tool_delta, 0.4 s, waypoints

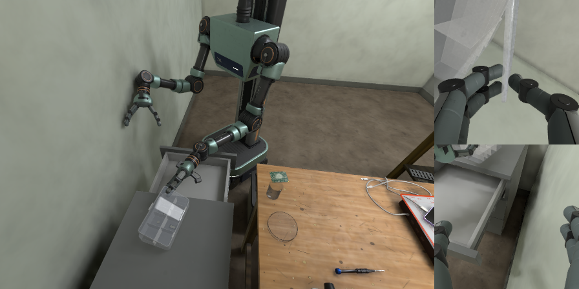R -340 612 758, 8 52 -85, -97 -16 -19, 126, tips 0 -75 146, 12 74 147, -12 74 147. L -168 667 417, -47 2 -88, 42 -88 -24, 4, tips 0 11 144, 12 -10 147, -12 -11 147. Camera 1349, 2 70 71, 100 -3 0

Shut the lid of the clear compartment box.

R500500500500500500500 L491498453510509495511t500506501i500494499m500494499
